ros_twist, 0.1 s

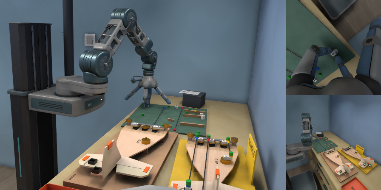R 337 337 831, 0 0 -100, -11 99 0, 21, tips 0 -20 158, 124 0 138, 0 20 157, -124 0 138. Base. Camera 848 -1126 1254, -34 91 -24, 93 35 4

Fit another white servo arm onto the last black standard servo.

twist: {linear: {x: 0.001, y: 0.002, z: -0.008}, angular: {x: 0.00, y: 0.00, z: 0.00}}
gripper: {position: 0.022}
thumb: {thumb_x: 0.000, thumb_y: 0.000, thumb_z: 0.000}
index: {index_x: 0.000, index_y: 0.000, index_z: 0.000}
middle: {middle_x: 0.000, middle_y: 0.000, middle_z: 0.000}
ring: {ring_x: 0.000, ring_y: 0.000, ring_z: 0.000}
cmd_vel: {linear: {x: 0.000, y: 0.000}, angular: {z: 0.00}}
